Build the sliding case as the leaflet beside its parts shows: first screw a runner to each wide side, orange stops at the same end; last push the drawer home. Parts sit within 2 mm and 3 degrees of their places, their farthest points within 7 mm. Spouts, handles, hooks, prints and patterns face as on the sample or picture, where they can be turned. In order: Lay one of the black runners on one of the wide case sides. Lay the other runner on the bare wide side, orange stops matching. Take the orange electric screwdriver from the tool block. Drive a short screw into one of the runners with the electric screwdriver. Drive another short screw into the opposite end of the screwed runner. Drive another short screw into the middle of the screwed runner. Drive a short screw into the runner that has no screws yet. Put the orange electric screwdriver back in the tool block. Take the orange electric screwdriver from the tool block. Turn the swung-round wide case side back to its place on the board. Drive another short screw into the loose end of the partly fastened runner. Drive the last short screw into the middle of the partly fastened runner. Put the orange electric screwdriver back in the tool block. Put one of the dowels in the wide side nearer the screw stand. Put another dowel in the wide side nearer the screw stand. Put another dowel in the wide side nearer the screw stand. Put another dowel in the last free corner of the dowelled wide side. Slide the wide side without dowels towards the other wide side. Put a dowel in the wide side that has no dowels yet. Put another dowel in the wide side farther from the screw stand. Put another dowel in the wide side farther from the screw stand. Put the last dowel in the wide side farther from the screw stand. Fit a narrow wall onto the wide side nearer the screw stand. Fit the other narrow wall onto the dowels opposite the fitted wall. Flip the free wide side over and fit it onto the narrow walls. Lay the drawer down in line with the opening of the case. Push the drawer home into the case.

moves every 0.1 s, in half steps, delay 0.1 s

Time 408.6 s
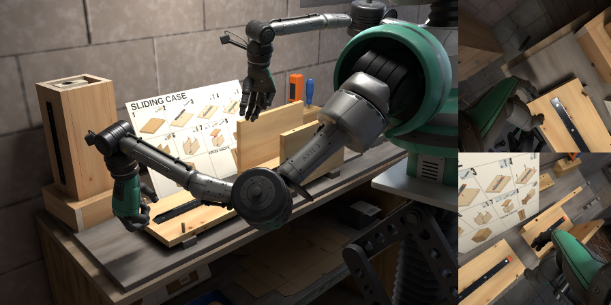C523 R508594540468586461539549577049t515515625i524579625m507578625r490540566l479539559e593538568 L450630474548564560543423548040t515480624i524426626m507426625r490460566l479461560e512594417

R451504486484532501500 L498526499500492496500
R456532488484530501500 L500520500
R464562490487526502500
R478588495492516503500
R492600498e495566493
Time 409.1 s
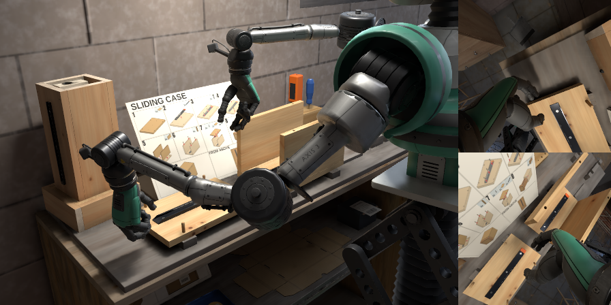C523 R496601537457581460558559556049t515515625i524579625m507578625r490540566l479539559e584545559 L449635474547562563536421550040t515480624i524426626m507426625r490460566l479461560e512595418

R498602499e498566495
R501596498e500566491
R500584500e501556489
R500568500
R500556500
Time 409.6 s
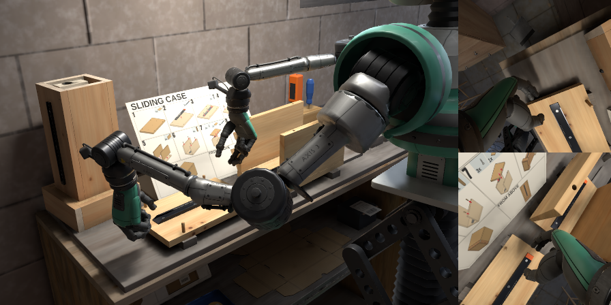C523 R495624536455580460559560554049t515515625i524579625m507578625r490540566l479539559e583561557 L449635474546562563536422551040t515480624i524426626m507426625r490460566l479461560e512595418

R500540500
R502522501
R502506501
hold
hold
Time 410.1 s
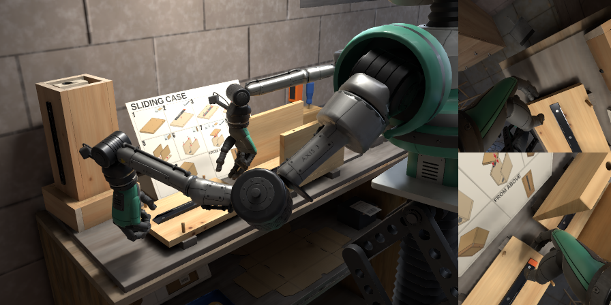C523 R495635537455580460559560554049t515515625i524579625m507578625r490540566l479539559e583566555 L449635474546562563536422550040t515480624i524426626m507426625r490460566l479461560e512595418

R500512500 L504512502
R502524501 L507522504
R503534499 L510532507
R502536501 L508532506499500502500
R502530501 L506526506
R500522500e501520489 L506520506
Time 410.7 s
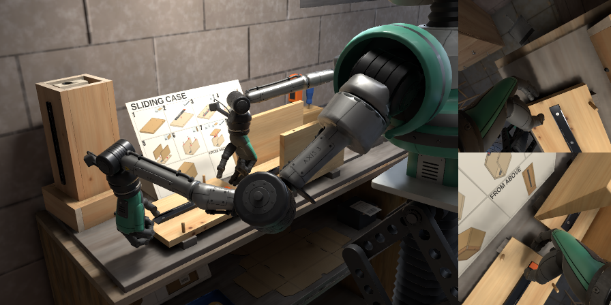C523 R495642537455580460559560554049t515515625i524579625m507578625r490540566l479539559e583569553 L450641475546562563536422551040t515480624i524426626m507426625r490460566l479461560e514597418

R498518499499500502500e504522493 L509520509
R497518496495500504500e506522497 L512520515
R494514494494500506500 L515516519
R489508490495500504500 L516508522
R487504486498500504500 L516504522
